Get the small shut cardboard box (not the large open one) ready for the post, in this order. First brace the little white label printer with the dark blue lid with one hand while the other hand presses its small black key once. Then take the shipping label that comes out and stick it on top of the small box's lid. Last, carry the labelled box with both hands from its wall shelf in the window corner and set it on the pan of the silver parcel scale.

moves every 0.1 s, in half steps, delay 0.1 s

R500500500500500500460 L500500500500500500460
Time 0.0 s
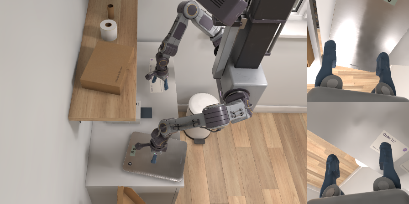C554 R529817510501599489422508562072e557722552 L520817407493599508510492599072e571723398

R492502497500502502460 L495502514502496502460
R479504490498502504460 L487504537504490502460
R467506482497504508500 L475506566506484504460
R454506479495506512460 L467508591508478505460
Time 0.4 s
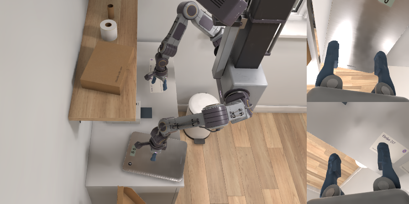C554 R526818509499599489423507563057e556723551 L519818412492599510506491599054e569724399

R444508474493508515460 L460508609511474507460
R438510471493508517460 L457510620513472509460
R431512465491508519461 L453510626515470509464
R425510464492508521500 L454512632515470509500e454546526
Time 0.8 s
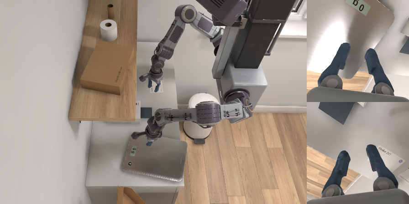C554 R517819504490598485425503566021e553727548 L512819431486598514491485598018e563726405

R423510464492510521500 L452512634515470509500e448584504
R425510466491510519500 L452510632515468511500e444618496
R431510467491508519500 L453508624515468511500e446632504
R437510469493508517500 L457508616515470509500e450634526
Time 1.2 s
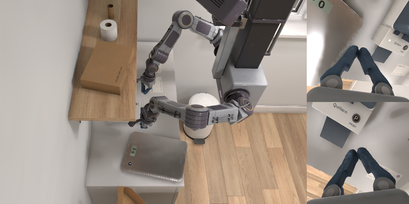C554 R505821499480596482429498570000e550732543 L504821453478596518476476594000e554742407

R448508474493506515500 L462508601513472507500e459618541
R454506477495506512500 L468508585510476505500e469596546
R467504484497504510500 L479506562508484503500e481564538
hold
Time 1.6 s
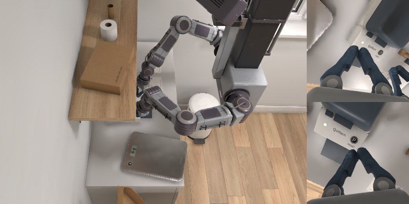C554 R497822495472594480431495573000e549736540 L498822468472594521464470588000e548759414

L495502514502496502500
hold
L500500502
hold
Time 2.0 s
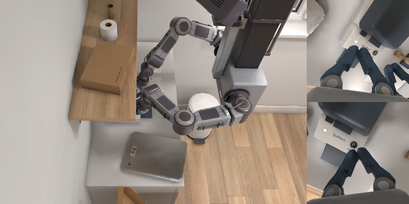C554 R496822494471593480432495573000e548736539 L498823470471593521463468587000e548760415

R500504498 L500504502
R497518492 L498518504
R495532486 L495534508
R493542483 L493546513
R493544481 L493550513
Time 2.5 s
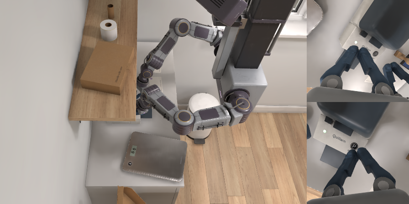C554 R495826493471594480432495573000e547740537 L497826470471593521463468587000e547763417

R495540482 L493542513
R495532486 L495534508e499526512
R497520492 L496520506
hold
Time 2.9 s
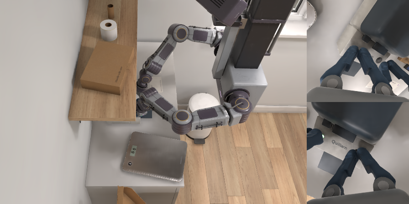C554 R494832490471594480432495573000e546745534 L496833472471593521463468587000e547766419

L500504502
R500502500
hold
hold
